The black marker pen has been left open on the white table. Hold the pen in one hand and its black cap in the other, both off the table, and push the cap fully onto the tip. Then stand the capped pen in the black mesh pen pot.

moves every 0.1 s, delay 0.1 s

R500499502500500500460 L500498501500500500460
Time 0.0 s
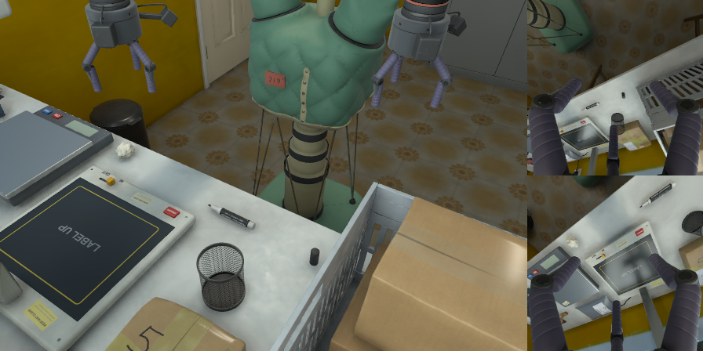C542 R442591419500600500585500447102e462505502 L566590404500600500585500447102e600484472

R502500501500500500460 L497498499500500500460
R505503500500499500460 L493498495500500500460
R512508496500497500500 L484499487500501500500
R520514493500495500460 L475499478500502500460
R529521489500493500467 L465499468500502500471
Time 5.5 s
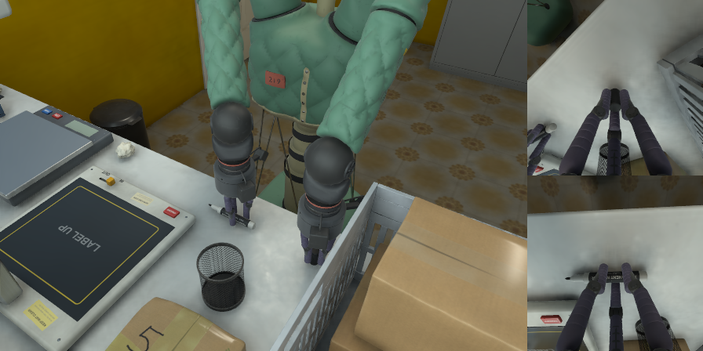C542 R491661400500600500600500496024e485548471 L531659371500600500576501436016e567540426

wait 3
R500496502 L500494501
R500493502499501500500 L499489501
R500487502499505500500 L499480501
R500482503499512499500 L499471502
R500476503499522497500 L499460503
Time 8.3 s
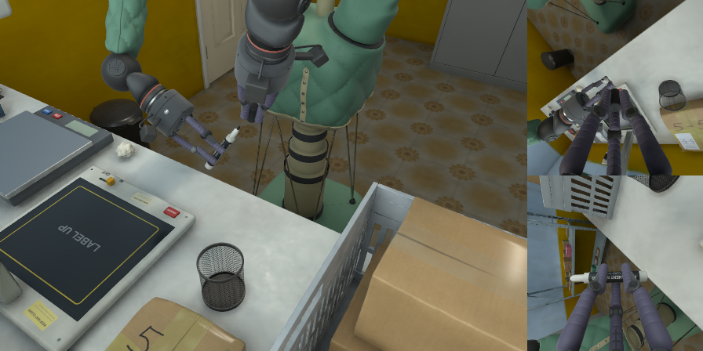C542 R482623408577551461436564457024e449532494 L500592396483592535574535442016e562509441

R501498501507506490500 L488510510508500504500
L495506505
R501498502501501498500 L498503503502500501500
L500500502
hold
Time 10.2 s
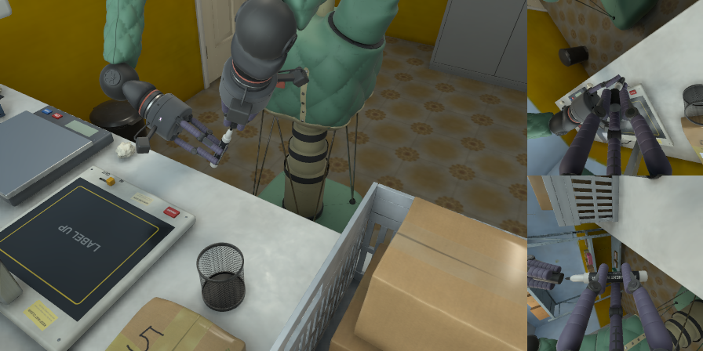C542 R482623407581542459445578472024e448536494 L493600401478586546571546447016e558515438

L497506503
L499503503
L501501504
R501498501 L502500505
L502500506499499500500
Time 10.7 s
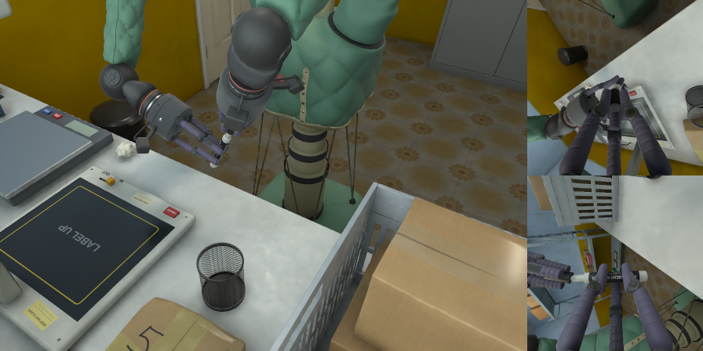C542 R482623407581542459445578472024e448536494 L491603402478586545571546447016e557516437

L502500506498499501500
L502500505495497503500
L501500505492496504500
L501501505488494506500
L500503505485493507500
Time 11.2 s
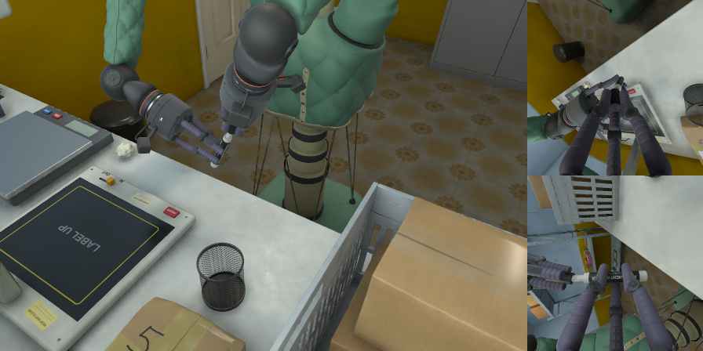C542 R482623408581542460445578471024e448536494 L492604403474588540571546447016e560512440

L499504505485492507500
L499504504487493506500
L499503503491495504500
hold
hold
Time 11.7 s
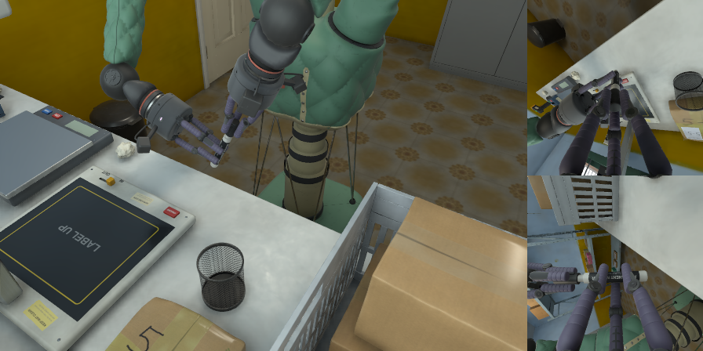C542 R482623407581542460445578471024e448536494 L491606404462591520573542446016e567504446

hold
hold
L499503503
L497507503
L496511504
L495512504
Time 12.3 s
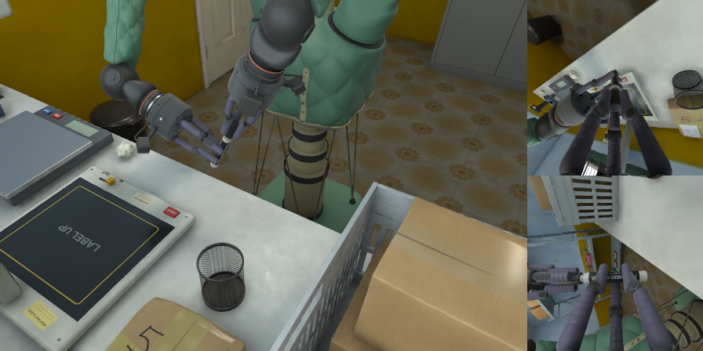C542 R482623407581542459445578472024e448536494 L491607405462591518573542446016e567504446

L495512505
L495513505
L495512505
hold
hold
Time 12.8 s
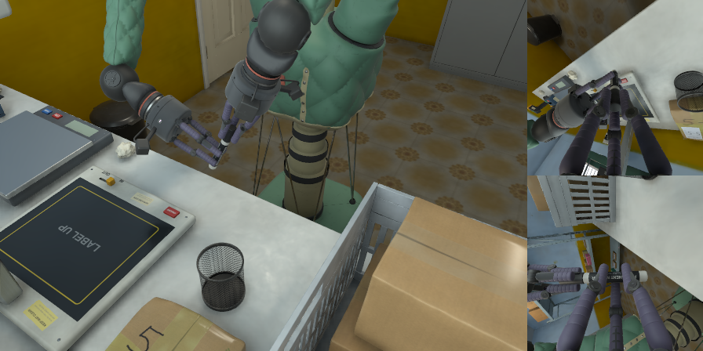C542 R481624408580544459444578473023e447536494 L490609405462591518573542446016e566506446

L497509505500500500500
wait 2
L499504504
L501500503
L502496502
L503494502
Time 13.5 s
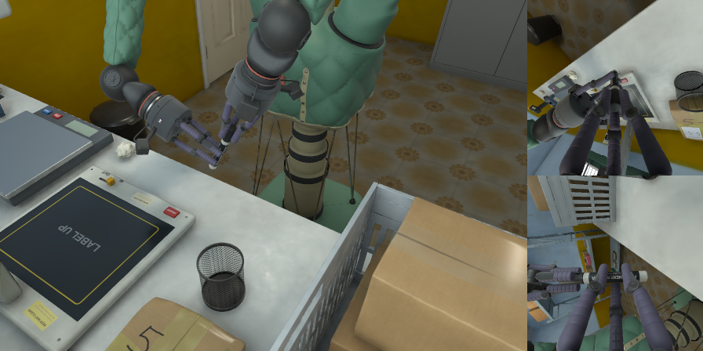C542 R482624408580543459444578472023e447536494 L490609405462590518573542446016e566505446

L503494501
L503495501
L502496501
hold
hold
R499499501500500500522
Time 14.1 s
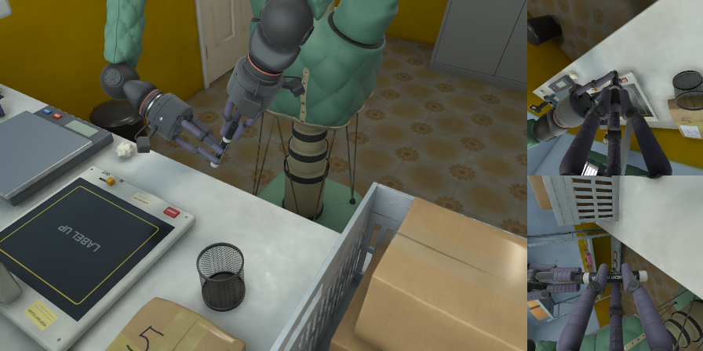C542 R482623407581543459445578471023e448535494 L491607405462591518573542446016e567504446

hold
hold
hold
hold
hold
R498497503
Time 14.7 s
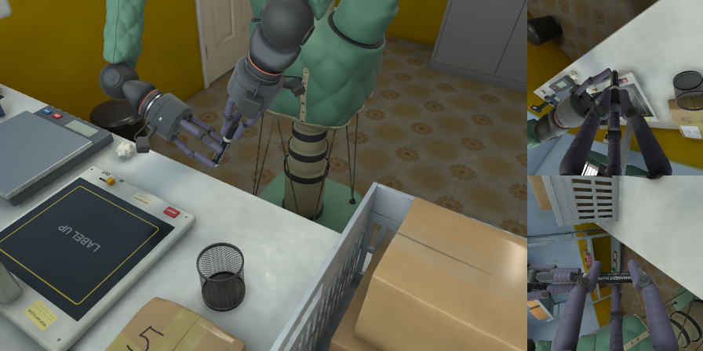C542 R482623407581543459444578471046e448535494 L491607405462591518573542446016e567504446

R493494505
R483489511 L500497498499500499500
R472482517 L500496492498500498500
R464476524 L499493479496500496500
R460473529 L499491464493499493500
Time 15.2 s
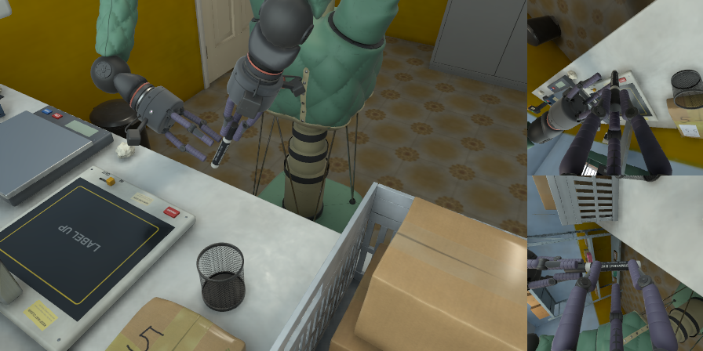C542 R476619411581543459444578472046e446534497 L491607403463591517573540445016e566504446

R465475529 L498489450490499490500
R475480524 L498489440489499488500
R485486517 L498491435488499488500
L499494433487498487500
L499496434487498487500
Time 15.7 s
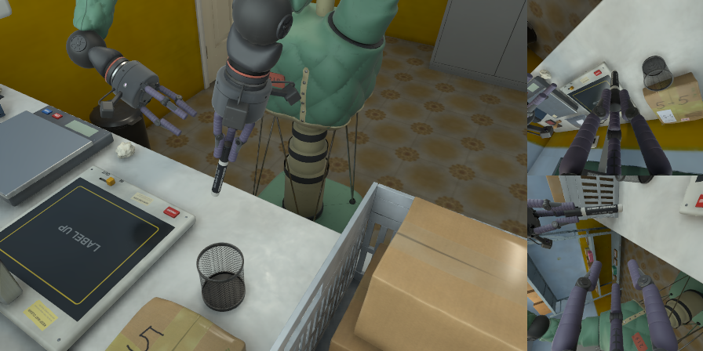C542 R464611420581543459444578472046e440527506 L490603381476597505578522442016e559511441

L499498437487498488500
L499499446489499490500
L499499460492499492500
L500498475494500495500
L501498488497500497500
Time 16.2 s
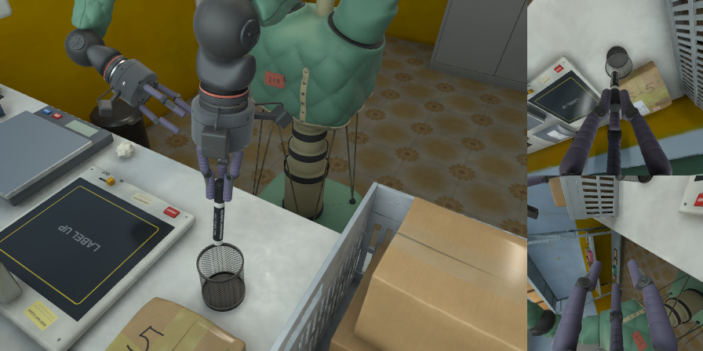C542 R464611421581543459444578472046e440526507 L489603358491599491581502442016e547527434

hold
hold
hold
hold
L500504502
L500510502
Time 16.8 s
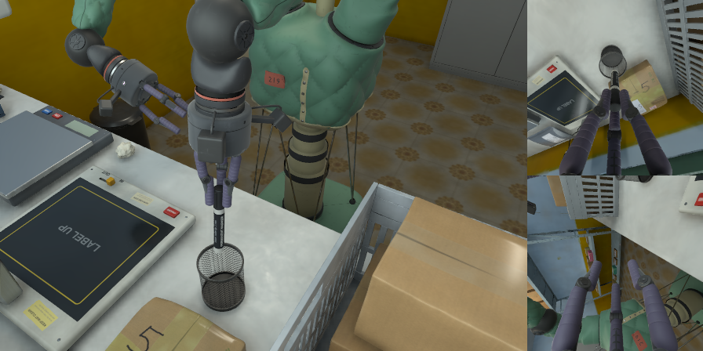C542 R464611421581543459445578471046e440526507 L489603356493599489581499441016e545531434

L501523502
L501535501
L501547501
L501555501499500500500
L502555501
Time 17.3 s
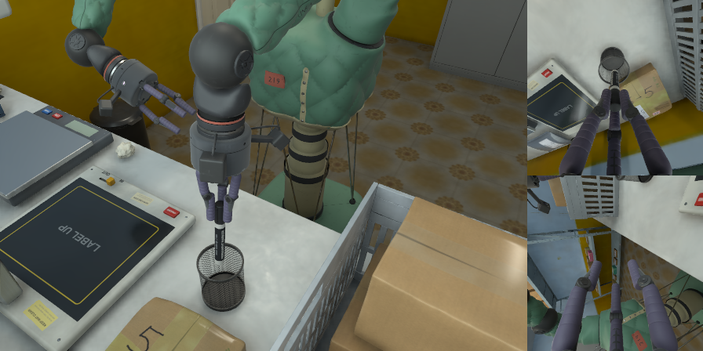C542 R464611421581543459445578471046e440526507 L489614356493599489581499441016e544535432

L501549502
L501536502
L501523501
L501512501
hold
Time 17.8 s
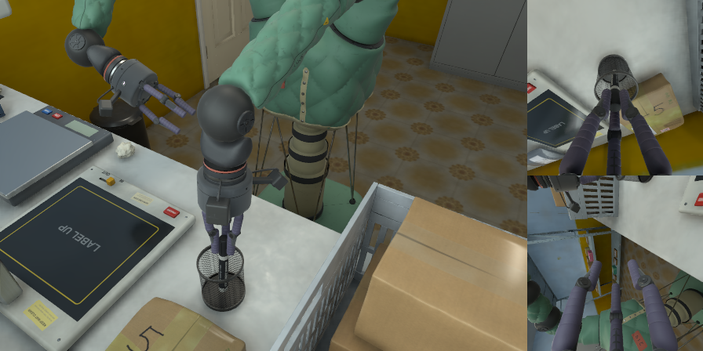C542 R464611421581543459445578472046e440526507 L489633356493599488581498441016e543544430

hold
hold
hold
L501499502500500500527
hold
hold
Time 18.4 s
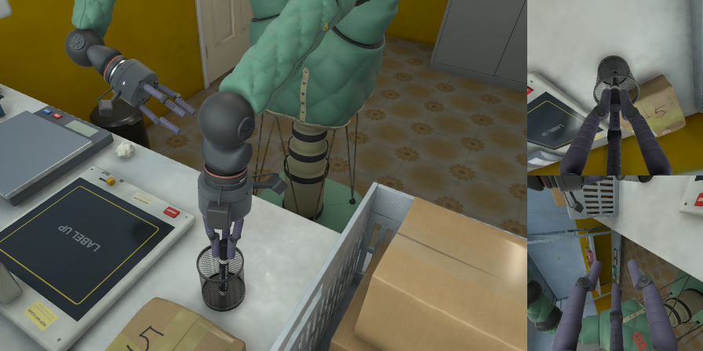C542 R464611421581543459445578471046e440526507 L489634356493599488581498441016e543545430

hold
L501498501
hold
L501494501
L501487501
